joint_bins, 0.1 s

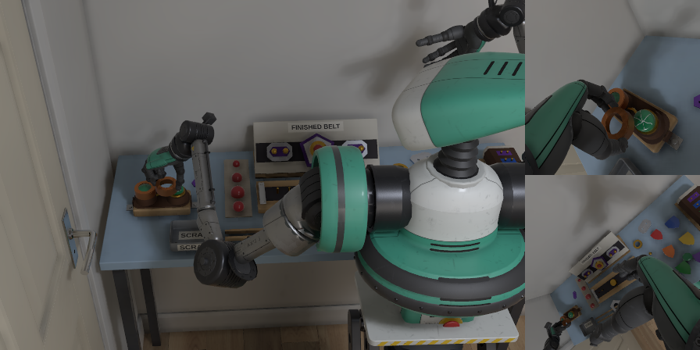R joints 72 22 -20 113 71 -115 135, 442 -45 464, 10 91 -40, 57 -38 -73, 96, tips 15 -12 123, 21 106 124, 4 106 125, -13 107 122, -28 104 102. L joints 8 40 19 101 9 -92 49, 433 567 108, 1 1 -100, -43 -91 -1, 48, tips 15 -14 124, 24 -77 125, 6 -78 126, -10 -43 56, -22 -42 51. Torso joints 322. Base. Camera -868 374 1171, 78 -3 -63, -4 -100 0

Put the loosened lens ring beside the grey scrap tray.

128 128 128 128 128 128 128 255 128 128 128 128 128 128 128 128 128 128 128 128 128 128 128 113 126 141 130 135 138 117 88 128 129 128 128 128 128 128 128 128 128 128 128 128 128 128 128 128 128 128
